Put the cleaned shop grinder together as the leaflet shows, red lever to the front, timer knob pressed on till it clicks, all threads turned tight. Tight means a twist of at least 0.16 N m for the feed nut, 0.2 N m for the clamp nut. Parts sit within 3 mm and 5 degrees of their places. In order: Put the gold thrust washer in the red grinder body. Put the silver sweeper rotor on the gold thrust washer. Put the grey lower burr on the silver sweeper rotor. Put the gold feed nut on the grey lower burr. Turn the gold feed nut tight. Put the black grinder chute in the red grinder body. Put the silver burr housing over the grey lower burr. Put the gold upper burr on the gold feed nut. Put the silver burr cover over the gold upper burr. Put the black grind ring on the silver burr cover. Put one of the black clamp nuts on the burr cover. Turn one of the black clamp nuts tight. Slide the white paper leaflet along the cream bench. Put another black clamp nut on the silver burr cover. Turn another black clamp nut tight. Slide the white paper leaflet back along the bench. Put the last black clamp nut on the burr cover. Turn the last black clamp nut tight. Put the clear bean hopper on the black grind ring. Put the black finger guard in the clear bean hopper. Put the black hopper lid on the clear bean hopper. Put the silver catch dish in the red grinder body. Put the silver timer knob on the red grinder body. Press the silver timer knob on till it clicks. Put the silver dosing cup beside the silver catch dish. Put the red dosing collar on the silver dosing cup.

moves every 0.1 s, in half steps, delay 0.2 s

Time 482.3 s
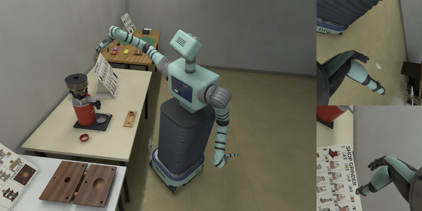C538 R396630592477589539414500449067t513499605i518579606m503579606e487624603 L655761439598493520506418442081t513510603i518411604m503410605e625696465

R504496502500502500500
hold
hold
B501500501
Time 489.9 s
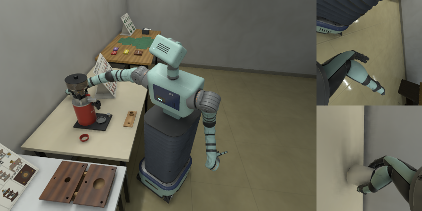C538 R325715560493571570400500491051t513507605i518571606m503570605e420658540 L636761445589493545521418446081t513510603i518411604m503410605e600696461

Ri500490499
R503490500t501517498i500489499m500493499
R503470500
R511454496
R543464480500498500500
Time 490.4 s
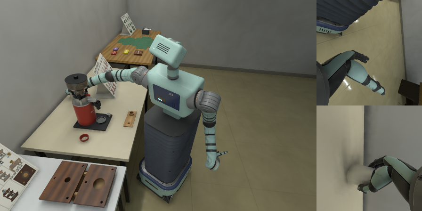C538 R325714560493571570400500491049t513508604i518570605m503570605e420656542 L636761445589493545521418446081t513510603i518411604m503410605e600696461

R575480464500494500500e545462567
R590492461500492500500e545466562
R593496461501492498500
R593496461501492498500
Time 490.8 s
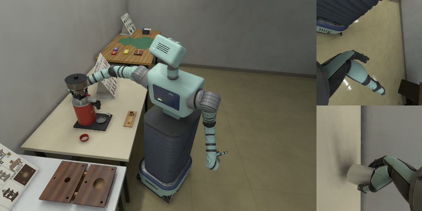C538 R336708554491571570401500487049t513508604i518570605m503570605e428648555 L636761445589493545521418446081t513510603i518411604m503410605e600696462

R593496461500490500500
R593496461500490500500
R595494462500488497500
R595496462500486497500e548494529
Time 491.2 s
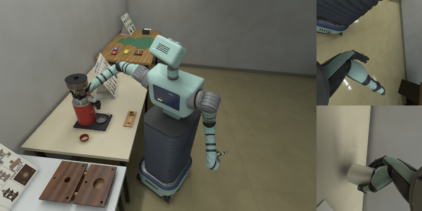C538 R356708545485570569402499479049t513508604i518570605m503570605e440646564 L636761445589493545521418446081t513510603i518411604m503410605e600696462

R594498463500484500500e545494524
R594504466500482500500e547496524
R590512468500482500500e545500520
R572514475500484500500
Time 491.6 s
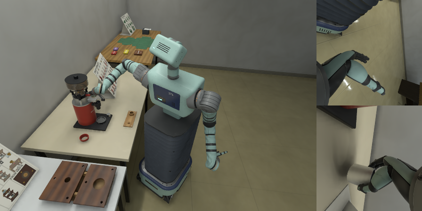C538 R377707537477571567405500467049t513508604i518570605m503570605e451645570 L636761445589493545521418446081t513510603i518411604m503410605e600696461

R552514485500488497500
R529508492
R510500497500498500500
hold
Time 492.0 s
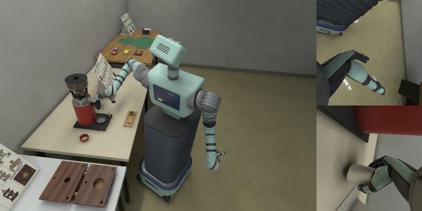C538 R390711532470571564410500457049t513508604i518570605m503570605e457646573 L636761445589493545521418446081t513510603i518411604m503410605e600696462

hold
hold
hold
R501494498e507506500 L501496498
R501484498e528524503 L500488497e492490501
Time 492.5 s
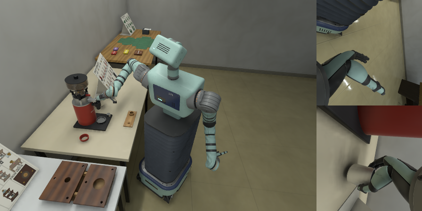C538 R391711532470571564410500457049t513508604i518570605m503570605e457645573 L636761445589493545521418446081t513510603i518411604m503410605e600696462

R500470500e542532502 L498476499499500502500e488480503
R502460501499500502500e543526500 L500464500e489470504
R503452500e541520496 L501454498e488466506
R501446498e535514494 L501448498e486464509
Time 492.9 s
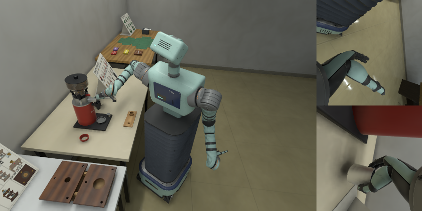C538 R390706533469571563410499457049t513508604i518570605m503570605e465651573 L636756444589494545522418447081t513510603i518411604m503410605e598692463

R501452498e525504494 L501454498e490464507
R501458498e519498492 L498460499e493466502
R501458498e517496491 L498460499e493466502
R501456498e516494489 L501458498e493464502
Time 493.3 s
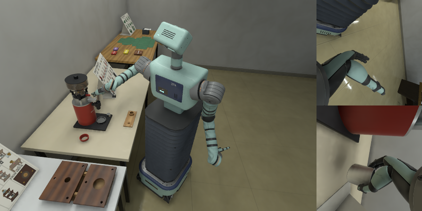C538 R391695533469571563410499457049t513508604i518570605m503570605e471652572 L635746444589494545522418447081t513510603i518411604m503410605e595684464

R501458498e514492488 L501458498e493464502
R501458498e514490488 L500460500e494464501
R501458498e513490487 L500460500e494464501
R501460496e513488487 L501460498e494464501
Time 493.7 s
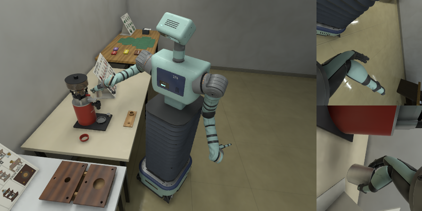C538 R391686533469571563410499457049t513508604i518570605m503570605e474650570 L635737444589494545522418447081t513510603i518411604m503410605e594676465

R500460497e512488484 L501460498e493464500
R501458498e513490483 L500460500e493462500
R501456498501500498500e516492479 L500458500e492462501
R501462498e517494475 L503460500501500498500e491464498
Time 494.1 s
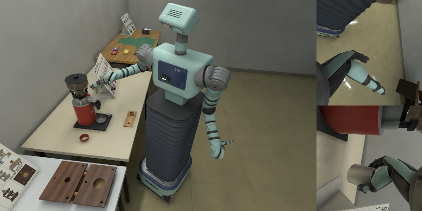C538 R391677533469571563410499457049t513508604i518570605m503570605e477648566 L635728445589494545522418447081t513510603i518411604m503410605e592668465

R500472497e519492475 L501470498e493466492
R501484496e518502473 L500484500e493478492
Re512510481 Le492494497
hold
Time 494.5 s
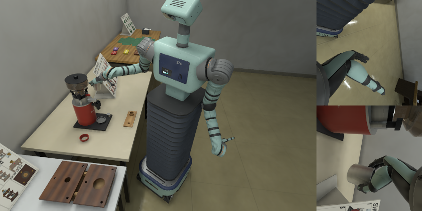C538 R391672533470571564410500457049t513508604i518570605m503570605e481646561 L636721445589493545521418446081t513510603i518411604m503410605e591661464

hold
hold
hold
R519508482502496501500
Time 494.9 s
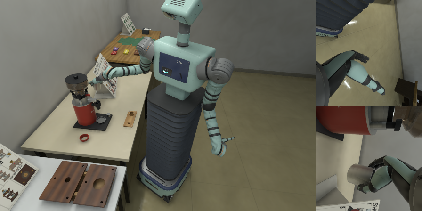C538 R391672532470571564410500457049t513508604i518570605m503570605e482648560 L636722445589493545521418446081t513510603i518411604m503410605e590661464

R541524463502490501500
R555538449500488500500
R562550439500486500500
R567552433500486500500
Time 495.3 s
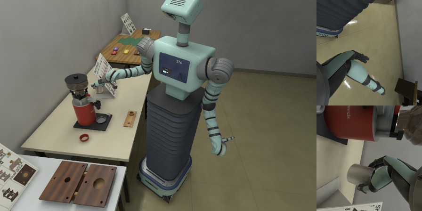C538 R398678526466570562412500452049t513508604i518570605m503570605e488649558 L636722445589494545521418446081t513510603i518411604m503410605e590661464

R568548431500486500500e541508483
R568544428500486497500e533508483
R567540426500486497500e531512476
R559536419500488500500e522516469
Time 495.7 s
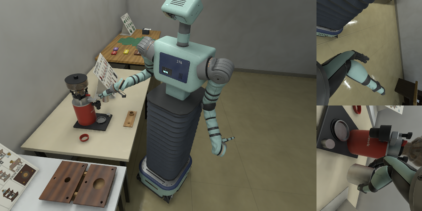C538 R413689510459570558418500442049t513508604i518570605m503570605e497651554 L636722445589494545521418446081t513510603i518411604m503410605e590661464

R550534412500488500500e495520471
R535534406498488499500e475524463
R517532405500488497500e465530453
R488526427500490497500e460526457
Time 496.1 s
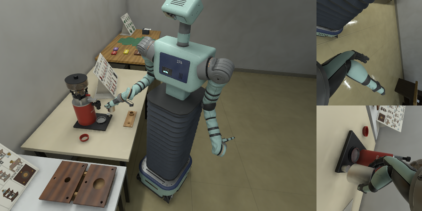C538 R424698491453570554424500435049t513508604i518570605m503570605e497656546 L636722445589494545521418446081t513510603i518411604m503410605e590661464

R458522456498494499500e454518468
R438514483e449508481
R430508502t499517498i499489499m501493499e448502493
R436506509
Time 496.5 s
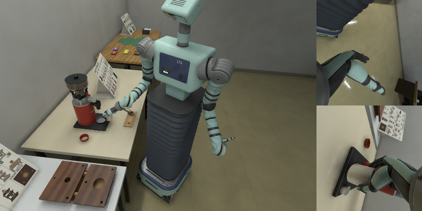C538 R417703480451570552427500432049t513508604i518570605m503570605e487660538 L636722445589493545521418446081t513510603i518411604m503410605e590661464

R447504507
R470500502
hold
R501496498 L501498498
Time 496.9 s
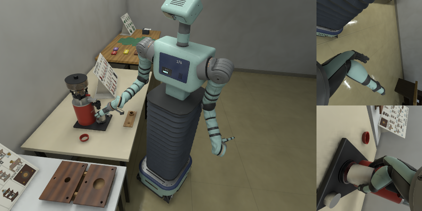C538 R405705481452571552427500432049t512508604i518570605m504570605e479660538 L636722445589493545521418446081t513510603i518411604m503410605e590661464

hold
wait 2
R498498499
R500500497t501517498
hold
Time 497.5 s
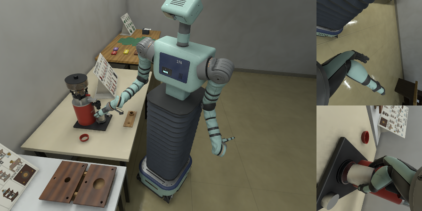C538 R405705481451571552427500431049t512508604i518570605m504570605e479660538 L636722445589493545521418446081t513510603i518411604m503410605e590661464

hold
hold
R498502503499500502500
R496508505496500502500
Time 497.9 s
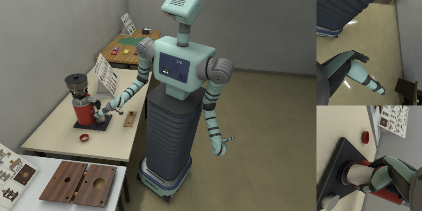C538 R405705481451571552427500431049t513508604i518570605m504570605e479660538 L636722445589493545521418446081t513510603i518411604m503410605e590661464

R498510503
R499512502
R500512500
R501510498
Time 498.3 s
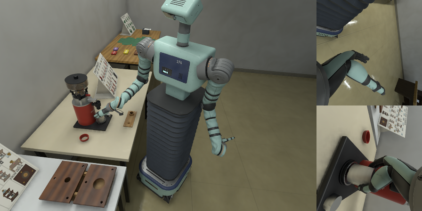C538 R405708482451571550427498432049t513508604i518570605m504570605e479660538 L636722445589493545521418446081t513510603i518411604m503410605e590661464

Rt502517498m500493499
hold
hold
R500500500t502513499i499491500m500494500
Rt501504500i500497500m500498500
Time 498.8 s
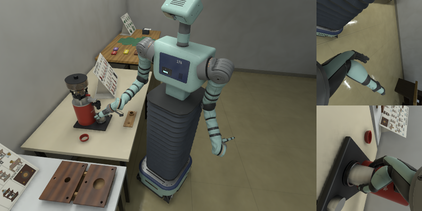C538 R405710482451571550427498431049t512508604i518570605m504570605e479660538 L636722445589494545521418446081t513510603i518411604m503410605e590661464

Rt500499500i500501500m500501500
Rt500499500i500501500
Rt500498500i500502500m500502500
Rt500498500i500502500m500502500
Rt500494500i500506500m500506500
Rt500492500i500508500m500508500
Rm500507500
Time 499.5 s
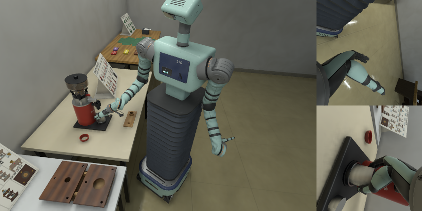C538 R405710482451571550427498431057t512504604i518574606m504573605e479660538 L636722445589493545521418446081t513510603i518411604m503410605e590661464

hold
R501494498t501499500
R515480497
R534464496
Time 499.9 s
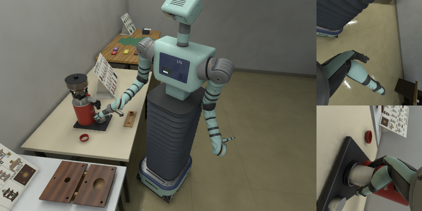C538 R405709482451571550427498431070t512498604i518580606m504580605e479660538 L636722445589493545521418446081t513510603i518411604m503410605e590661464

R550446493
R554440489e539500505
R524464465e510510477
R484492442e480520444
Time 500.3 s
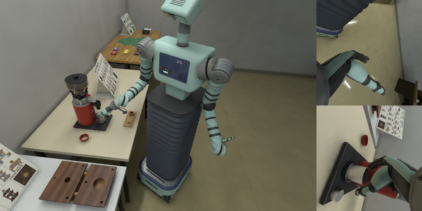C538 R415699480451571550427498431070t513498604i518580606m504580605e487660540 L636722445589494545521418446081t513510603i518411604m503410605e590661464

R456510429503502500500e459520426
R446520423e445516420
R443524423501502498500e437508424
R444522425e429500428
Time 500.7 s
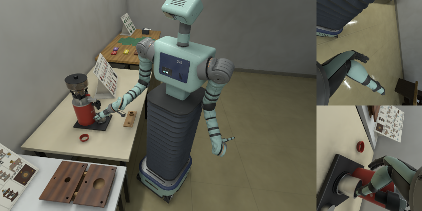C538 R407701466451570552426499432070t513498604i518580606m504580605e479664525 L636722445589493545521418446081t513510603i518411604m503410605e590661464

R444520425e433492426
R443522426500502500500e442488421
R448524430e448482420
R455528438498500499500
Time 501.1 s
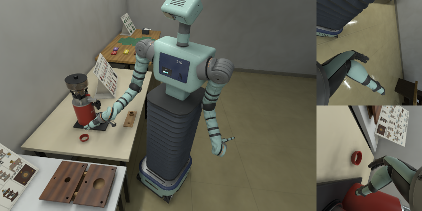C538 R395706449453570554425500434070t513498604i518580606m504580605e465663507 L636722445589493545521418446081t513510603i518411604m503410605e590661464

R474534462
R491538488
R500522500
hold
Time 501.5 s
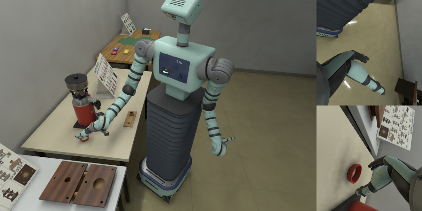C538 R388715440453570554425500434070t513498604i518580606m504580605e458659495 L636722444589493545521418446081t513510603i518411604m503410605e590661464

hold
hold
R489510504
R481524505
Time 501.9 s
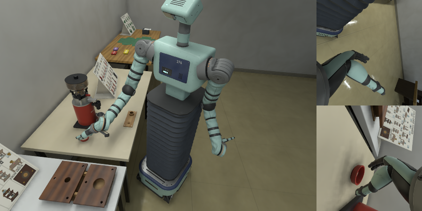C538 R388715441453571553425500434070t513498604i518580606m504580605e458659495 L636722445589493545521418446081t513510603i518411604m503410605e590661464

R486530505
R496530502
R502518501
hold
